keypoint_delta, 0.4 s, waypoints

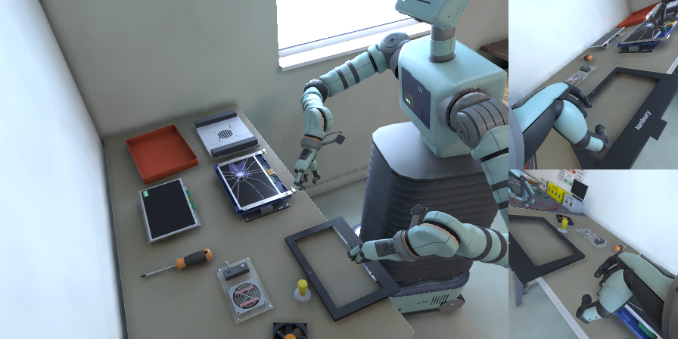R 104 727 778, 15 93 -33, -76 -11 -65, 22, tips 13 15 90, 14 63 91, 5 37 62. L 209 727 515, -7 95 31, 100 6 5, 22, tips 14 -15 90, 14 -63 91, 5 -37 62. Base. Camera 797, -5 64 77, 100 8 0

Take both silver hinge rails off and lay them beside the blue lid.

R453500582487508520512496492t500499500i500501500m500500500 L439497612515507463513503502t500501500i499499501m500500501 B500500500
